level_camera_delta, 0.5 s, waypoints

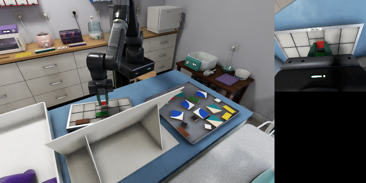R -170 491 586, 0 100 0, 97 0 23, 26. Base. Camera 541, 0 58 81, 100 -1 0

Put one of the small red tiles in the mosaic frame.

R500514500500500500497 B500500500
